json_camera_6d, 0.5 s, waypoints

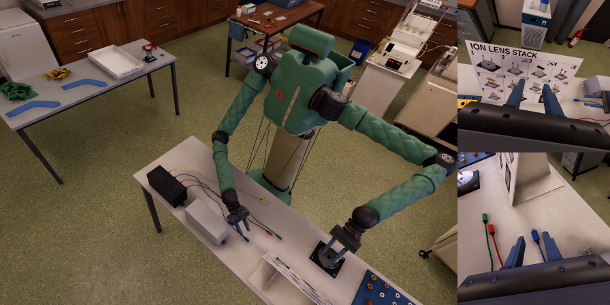R 86 423 1325, 39 91 16, -79 42 -45, 36. L 406 417 997, -60 79 15, -67 -60 44, 36. Base. Camera 1326, 8 -65 -75
{"right": {"position": [0.086, 0.423, 1.325], "rotation": [0.474, -0.047, -0.879, -0.789, 0.420, -0.448], "gripper": 0.036}, "left": {"position": [0.406, 0.417, 0.997], "rotation": [-0.436, -0.171, -0.884, -0.669, -0.595, 0.445], "gripper": 0.036}, "base": [0.000, 0.000, 0.000]}

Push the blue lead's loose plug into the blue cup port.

{"right": {"position": [0.097, 0.464, 1.345], "rotation": [0.474, -0.047, -0.879, -0.789, 0.420, -0.448], "gripper": 0.036}, "left": {"position": [0.406, 0.418, 0.997], "rotation": [-0.435, -0.170, -0.884, -0.669, -0.596, 0.444], "gripper": 0.036}, "base": [0.000, 0.000, 0.000]}
